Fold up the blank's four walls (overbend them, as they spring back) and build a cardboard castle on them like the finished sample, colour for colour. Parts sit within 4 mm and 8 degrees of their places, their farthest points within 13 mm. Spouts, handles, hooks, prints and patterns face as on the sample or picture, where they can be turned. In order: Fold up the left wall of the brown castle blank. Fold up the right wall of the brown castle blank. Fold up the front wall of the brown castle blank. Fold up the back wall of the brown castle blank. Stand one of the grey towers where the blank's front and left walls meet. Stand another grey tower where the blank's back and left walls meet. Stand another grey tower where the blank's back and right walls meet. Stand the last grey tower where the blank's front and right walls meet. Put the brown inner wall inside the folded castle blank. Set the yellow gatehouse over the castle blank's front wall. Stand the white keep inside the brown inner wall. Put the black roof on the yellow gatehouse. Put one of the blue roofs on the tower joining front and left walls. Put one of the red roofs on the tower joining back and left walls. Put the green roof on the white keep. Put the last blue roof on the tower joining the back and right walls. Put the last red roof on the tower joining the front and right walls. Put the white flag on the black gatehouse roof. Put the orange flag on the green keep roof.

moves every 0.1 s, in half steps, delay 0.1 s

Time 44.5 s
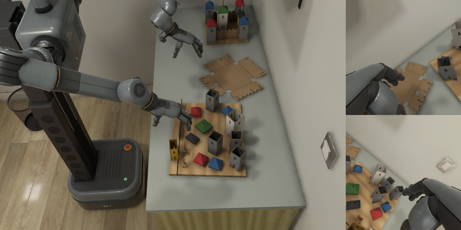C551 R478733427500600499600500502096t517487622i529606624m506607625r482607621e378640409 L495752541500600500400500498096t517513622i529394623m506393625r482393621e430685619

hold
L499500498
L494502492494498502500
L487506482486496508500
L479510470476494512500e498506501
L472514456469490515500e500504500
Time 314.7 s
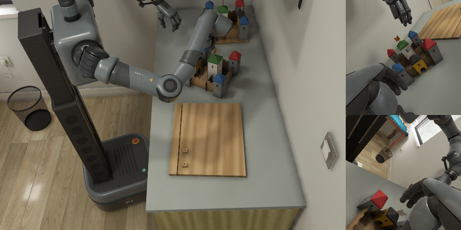C551 R512751546511597522414498552059t517509624i527584624m506585624r487540566e477723461 L473764613500600500415500552045t517484623i526422624m506422624r485422621e371691654

R481494491
R492498496
hold
hold
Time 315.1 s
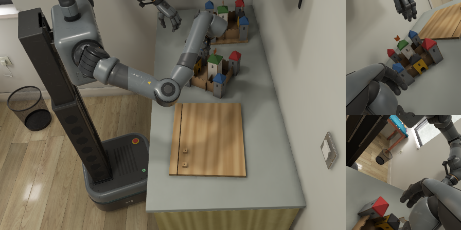C551 R508750544510597522414497552060t517508624i527585624m506585624r487540566e475723455 L473764614500600500415500552045t517484623i526422624m506422624r485422621e371691654

hold
hold
hold
hold
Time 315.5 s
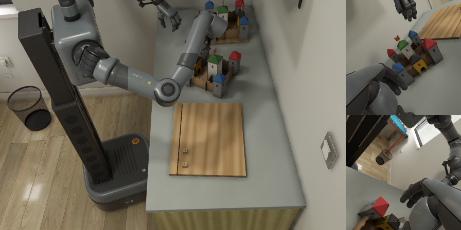C551 R508750544510597522414497551060t517508624i527585624m506585624r487540566e475723455 L473764614500600500415500552045t517484623i526422624m506422624r485422621e371691654

hold
hold
hold
hold
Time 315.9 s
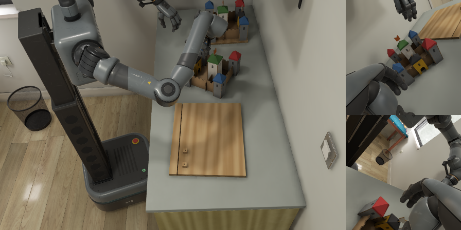C551 R508750544510597522414497551060t517508624i527585624m506585624r487540566e475723455 L473764614500600500415500552045t517484623i526422624m506422624r485422621e371691654

done
